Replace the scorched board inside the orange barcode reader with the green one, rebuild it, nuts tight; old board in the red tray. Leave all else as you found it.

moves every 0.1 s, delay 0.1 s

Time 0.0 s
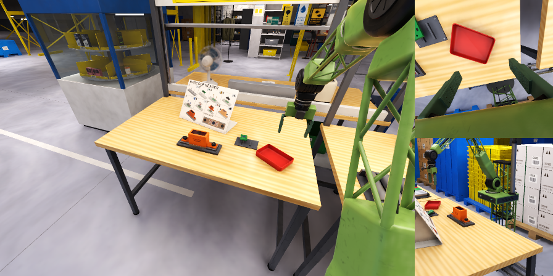C535 R602615420500600500593500464104e579490325

hold
B500503505
B500512519
B500524536
B501535551
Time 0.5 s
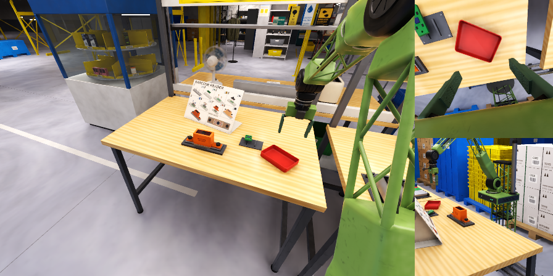C535 R602615420500600500593500464104e581491324

B502541560
B504543563
B506540560
B507533550
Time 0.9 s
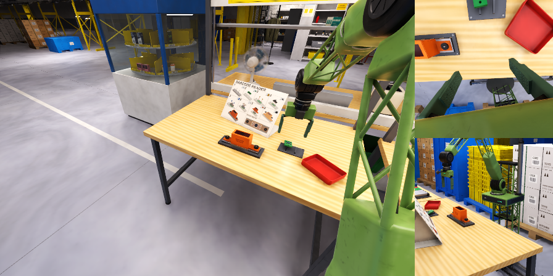C535 R602615420500600500593500464104e583490323

B506523536
B503511519
hold
hold
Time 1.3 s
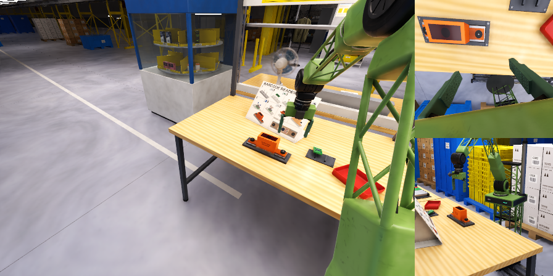C535 R602615420500600500593500464104e579490325

hold
hold
hold
R500501501500505500460
R500503503500511500460
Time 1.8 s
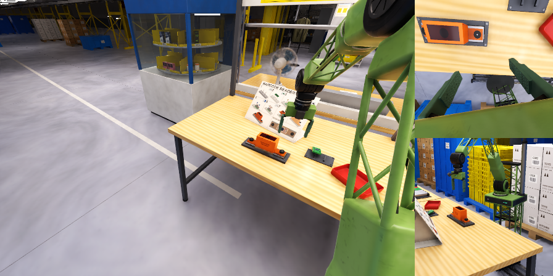C535 R602615420500600500593500464104e579490325

R501507506500520500460
R501510509500529500460
R502512511500535500460
R502512511500538500468
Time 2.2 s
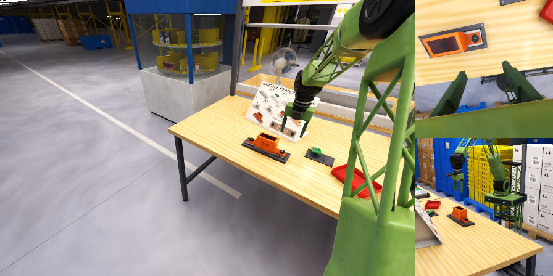C535 R602618423500600500579500439069e579492328

R501513511500539500500
R501513511500540500500
R502513512500541500500
R502512512501541500500
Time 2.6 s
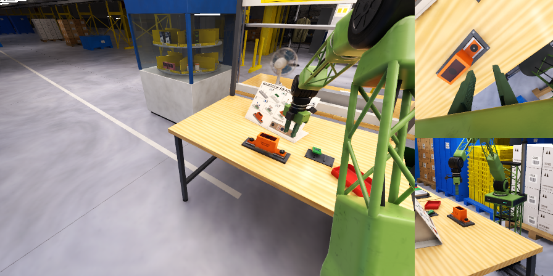C535 R603623428500600500531500405037e581496334

R501514512500540500500
R501513511500540500500
R502513512500540500500
R502512511500540500500
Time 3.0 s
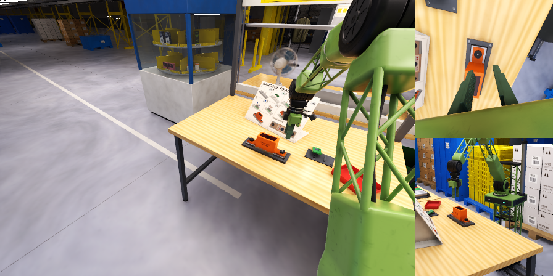C535 R604629433500600500470500405037e582501340

R502512511500538500500
R501511510500535499500
R501509508500527499500
R500505504501516500500
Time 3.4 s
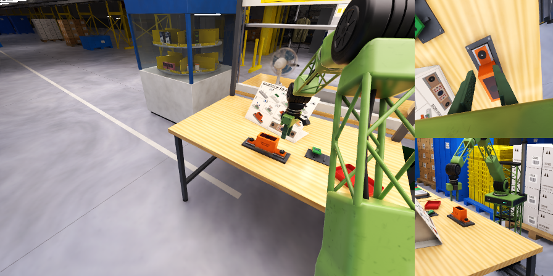C535 R605634438500600499422500437037e583505346

R501502501501508500500
R501501501500504500500
R500501501500502500500
hold
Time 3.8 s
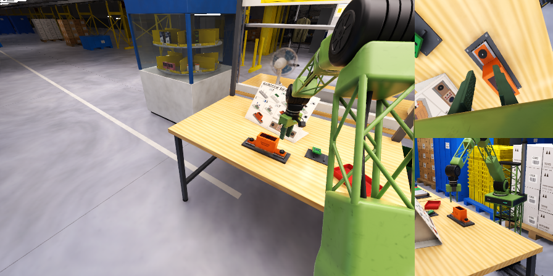C535 R605636439500600500413500451037e583506347

hold
hold
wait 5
R501504500
R502509499
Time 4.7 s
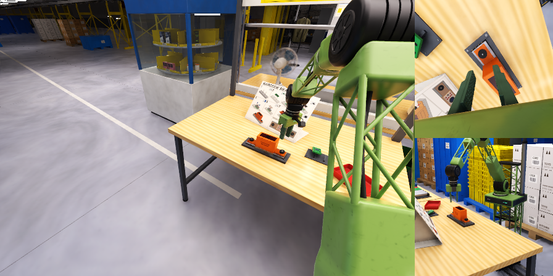C535 R605636439500600500413500451037e583506347

R502518497
R502524495
R503528496
R503526496
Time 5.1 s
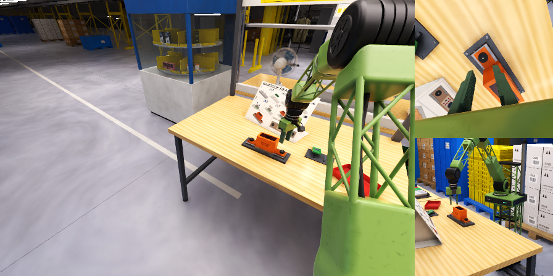C535 R606643438500600500413500451037e584509349

R502518497
R501510498
R500505499
R500503499
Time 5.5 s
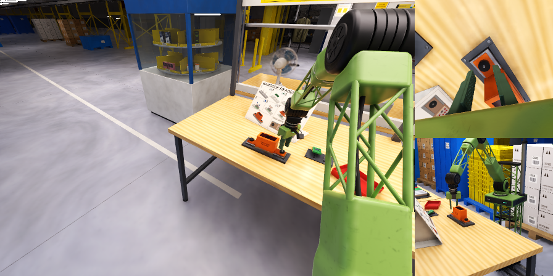C535 R607651437500600500413500451037e586512352

hold
hold
hold
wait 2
R500504500
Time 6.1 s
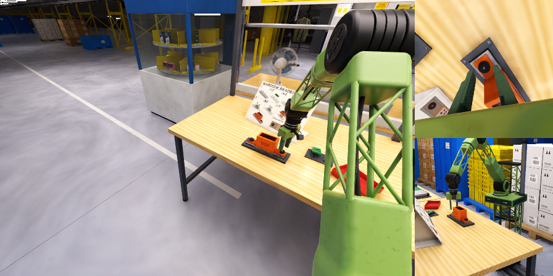C535 R607652436500600500413500451037e586512352

R500508500
R500514501
R500517501
R500515500
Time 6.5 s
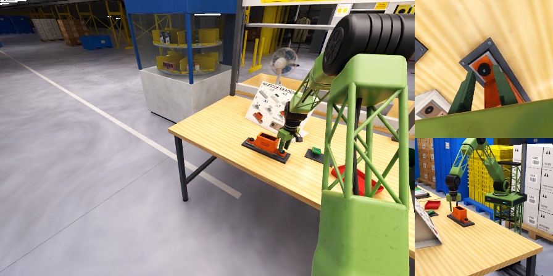C535 R607657437500600500413500451037e586514354

R500509499500500500464
R500504500
hold
hold
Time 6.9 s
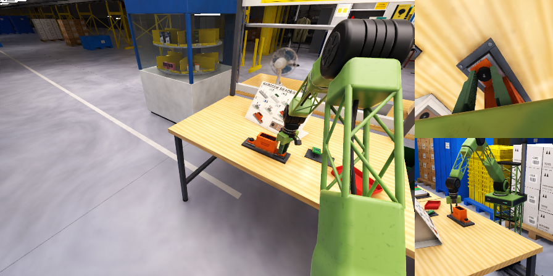C535 R607660436500600500413500451026e587516356

hold
hold
R500500500500498500500
R500500500500483500500
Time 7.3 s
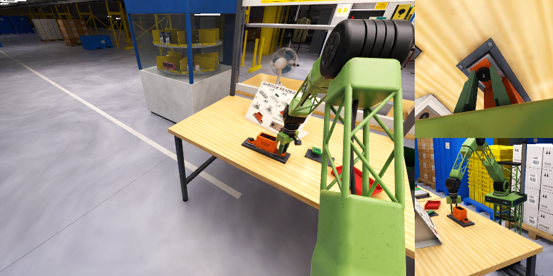C535 R607660436500600500413500451025e587516356

R500500500500467500500
R500500500500461500500
R500500500500460500500
R500500500500460500500
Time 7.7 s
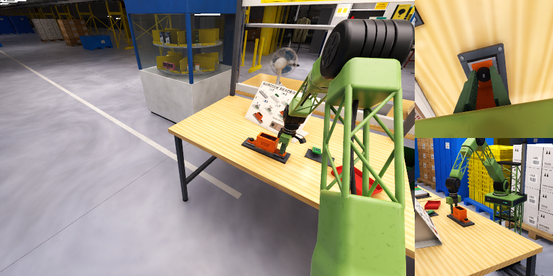C535 R607660436500600500445500416025e587516356

R500500500500461500500
R500500500500461500500
R500500500500460500500
R500500500500459500500
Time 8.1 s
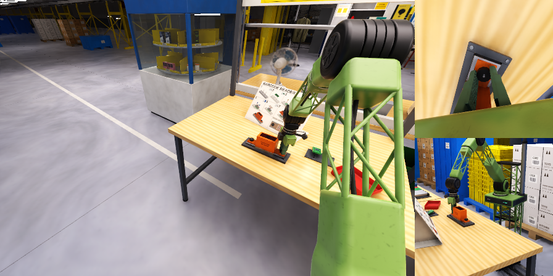C535 R607660437500600500502500400025e587516356

R500500499500459500500
R500500499500460500500
R500500499500461500500
R500500500500461500500
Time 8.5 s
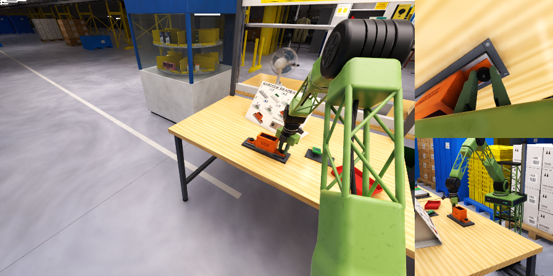C535 R607660436500600500560500420025e587516356

R500500500500460500500
R500500500500460500500
R500500500500461500500
R500500500500460500500
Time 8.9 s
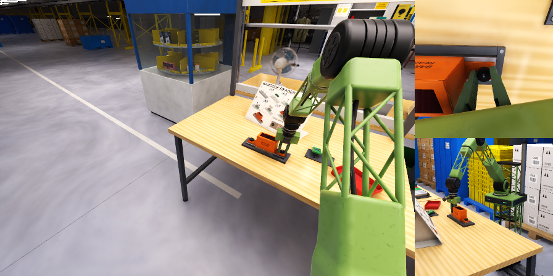C535 R607660437500600500595500468025e587516356

R500500500500459500500
R500500500500459500500
R500500500500459500500
R500500500500459500500
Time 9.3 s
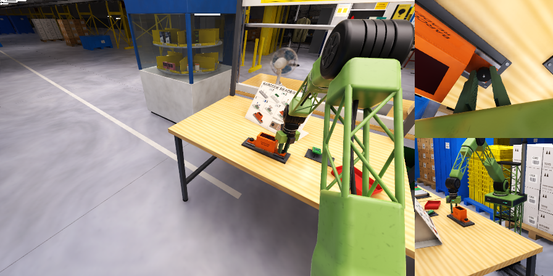C535 R607660437500600500596500530025e587516356

R500500500500459500500
R500500500500459500500
R500500500500460500500
R500500500500460500500
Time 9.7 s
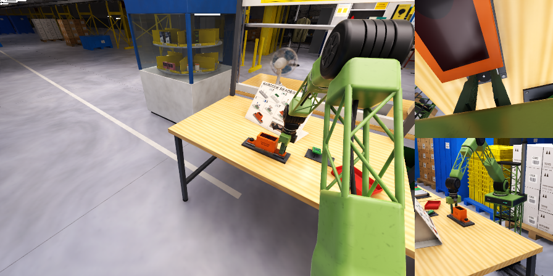C535 R607660437500600500560500580025e587516356

R500500500500460500500
R500500500500461500500
R500500500500461500500
R500500500500460500500
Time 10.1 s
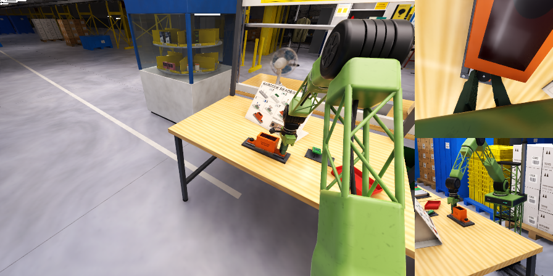C535 R607660436500600500504500600025e587516356

R500500500500460500500
R500500500500461500500
R500500500500461500500
R500500500500460500500
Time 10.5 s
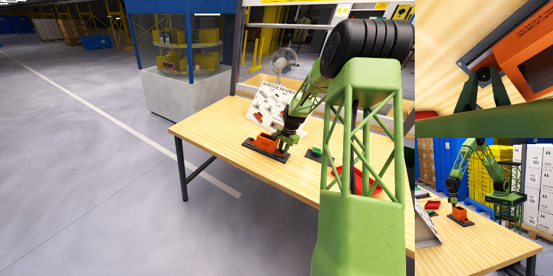C535 R607660436500600500447500585025e587516356

R500500500500460500500
R500500500500470500500
R500500500500487500500
R500500500500497500500
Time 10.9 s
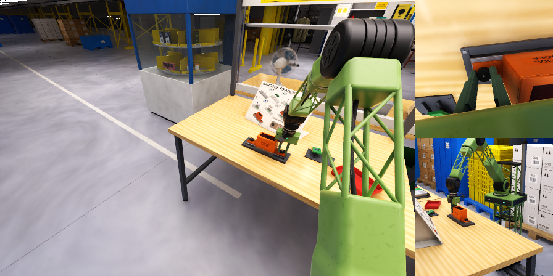C535 R607660436500600500413500549025e587516356

hold
R500500500500500500510
hold
hold
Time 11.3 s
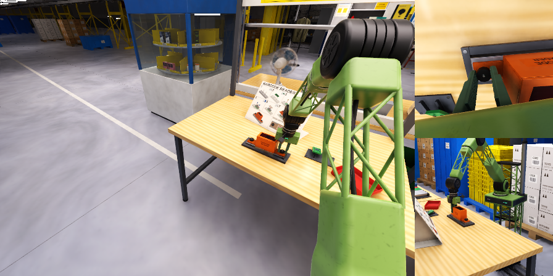C535 R607660436500600500412500548031e587516356

hold
hold
R500500500500511500500
R500500500500527500500
R500500500500536500500
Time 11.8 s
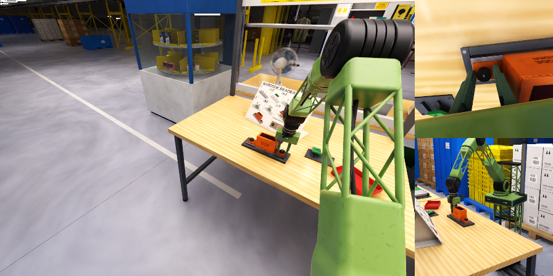C535 R607660436500600500416500554035e587516356

R500500500500539500500
R500500500500539500500
R500500500500539500500
R500500500500540500500
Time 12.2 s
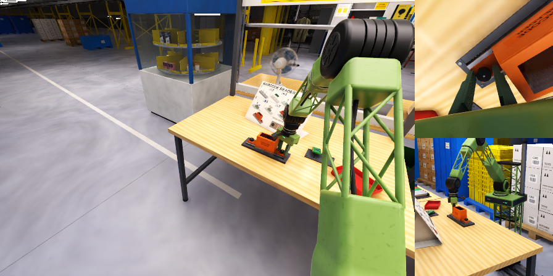C535 R607660436500600500459500591035e587516356

R500500500500540500500
R500500500500539500500
R500500500500539500500
R500500500500539500500
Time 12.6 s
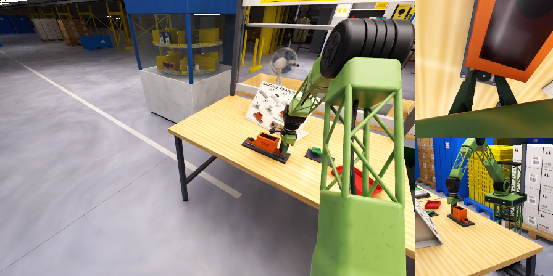C535 R607660436500600500518500598035e587516356

R500500500500539500500
R500500500500540500500
R500500500500540500500
R500500500500539500500
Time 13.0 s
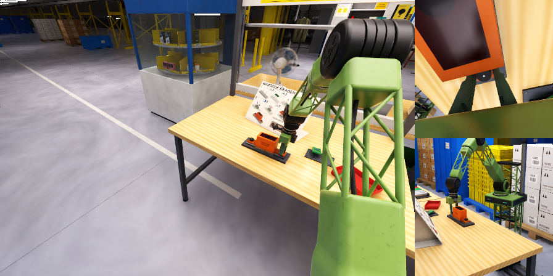C535 R607660436500600500571500571035e587516356

R500500500500539500500
R500500500500539500500
R500500500500539500500
R500500500500540500500
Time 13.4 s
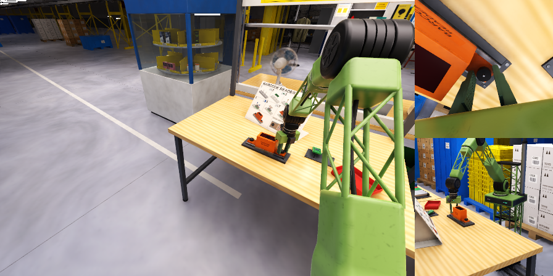C535 R607660436500600500598500518035e587516356

R500500500500540500500
R500500500500539500500
R500500500500539500500
R500500500500540500500
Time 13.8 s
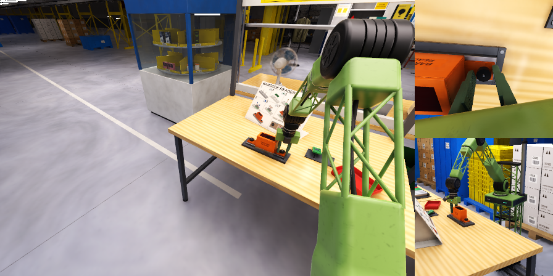C535 R607660436500600500591500459035e587516356

R500500500500540500500
R500500500500539500500
R500500500500539500500
R500500500500539500500
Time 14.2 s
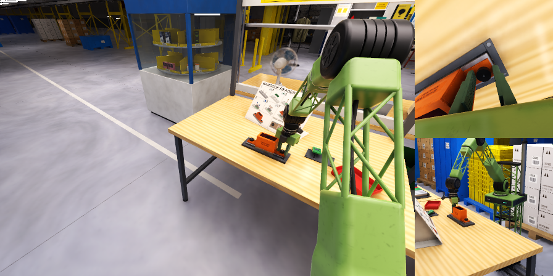C535 R607660436500600500552500414035e587516356

R500500500500539500500
R500500500500540500500
R500500500500540500500
R500500500500539500500
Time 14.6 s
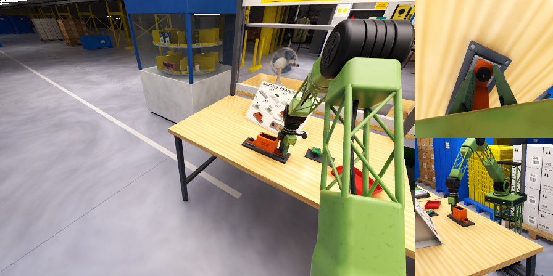C535 R607660436500600500494500400035e587516356

R500500500500539500500
R500500500500539500500
R500500500500539500500
R500500500500540499500
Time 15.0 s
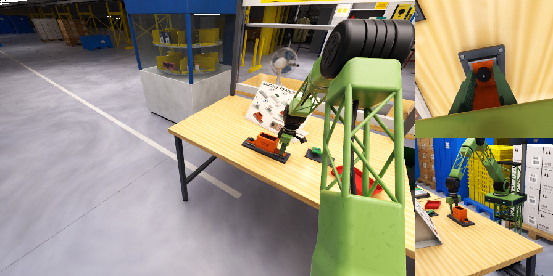C535 R607660436500600500438500421035e587516356

R500500500500540499500
R499500500500534500465
R500500500500519500500
hold
